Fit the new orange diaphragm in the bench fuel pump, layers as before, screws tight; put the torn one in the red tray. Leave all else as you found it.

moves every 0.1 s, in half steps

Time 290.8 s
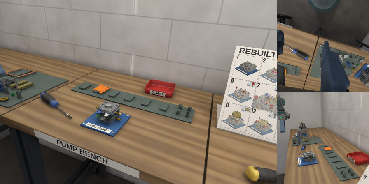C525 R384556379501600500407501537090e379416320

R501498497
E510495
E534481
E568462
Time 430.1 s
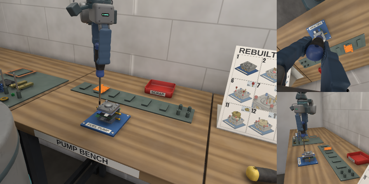C525 R475540384500600500460499592031e430409330

R499498497500504500500
hold
hold
hold
R498498499500502500500
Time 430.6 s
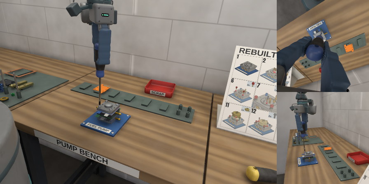C525 R475540384500600500460499592031e430409330

R496500498
R496504498
R496508498500492500500
R494506498500452500500
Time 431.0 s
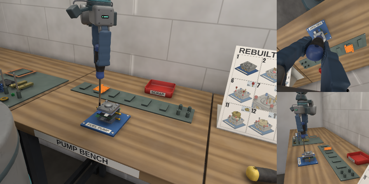C525 R475541384500600500456500590031e430410331

R488502497501410498500
R487502495501386498500
R488502492500382500500
R491502492500382500500
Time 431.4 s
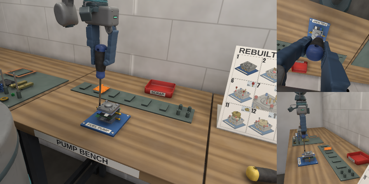C525 R473541383500600501405500532031e429409330

R493502490500382500500
R493502487500380498500
R496502488500380498500
R499502487500382498500
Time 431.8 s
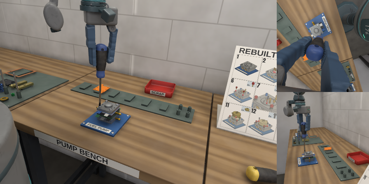C525 R472541381500600501413500451031e428409329

R501502487500382500500
R504502488500382500500
R506502489500380497500
R507502492501380497500
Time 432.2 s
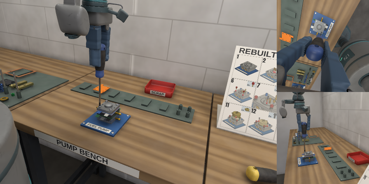C525 R473541379499600500479500402031e429409328

R508500493501382497500
R510500497500382498500
R508500499500388498500
R505500497501428498500
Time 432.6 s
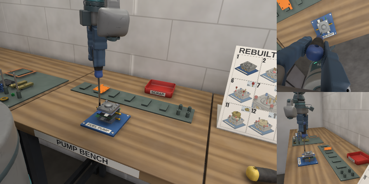C525 R475541379499600499555500416031e430409329

R501500498501472498500
R500500497501496498500
hold
hold
R498488499
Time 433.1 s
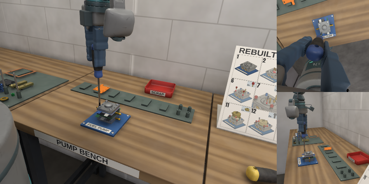C525 R475541379499600500559500419031e430409329

R498478499501508498500
R500480500501550498500
R499490502500596500500
R500496504499620502500
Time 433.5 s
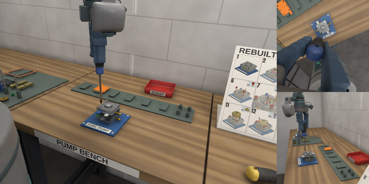C525 R475538379500600500529500404031e428408327

R500498506499624502500
R501498508498626502500
R501498510498626502500
R503498514500626500500
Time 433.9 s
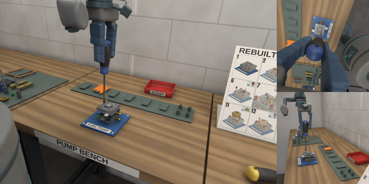C525 R476538381500600500444499417031e429409329

R506496513500626500500
R509496514500624500500
R512496514500624500500
R513498513500626500500
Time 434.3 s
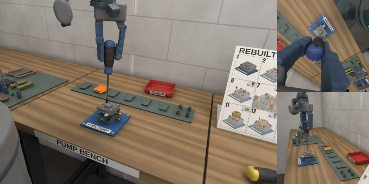C525 R478538384500600500400500491031e431410331

R515498514500626500500
R517498510500626500500
R518496508500626500500
R520496506500626500500
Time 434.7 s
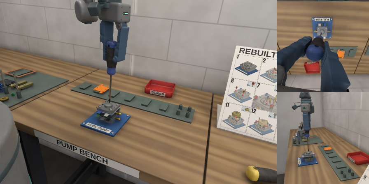C525 R482539387500600500431500572031e433411333

R520496505500626500500
R521498504500626500500
R521498501500626500500
R519498496500626500500
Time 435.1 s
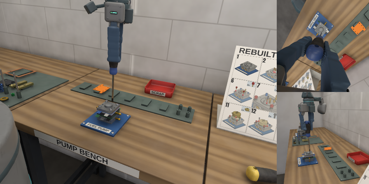C525 R486539388499600500513500599031e436412335

R518496496500626500500
R515496495499626498500
R512496492497626499500
R506498491497626500500
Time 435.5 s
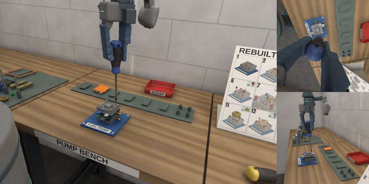C525 R490538387500600500579500561031e438412335

R500498488500626500500
R494498487500626500500
R491498489500618500500
R493502495498576500500
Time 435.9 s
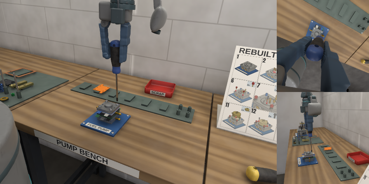C525 R490539385500600500594500467031e437412334

R497508497498530501500
R497508499
hold
R497498499
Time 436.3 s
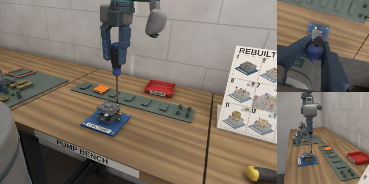C525 R490540385500600499589500455031e438412335

hold
hold
R497498499502502499500
hold
R496504497
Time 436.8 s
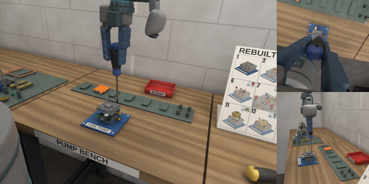C525 R490541385500600500589500454031e438412334

R497508499500492500500
R501508502500452500500
R504502505502406499500
R505500507502382499500
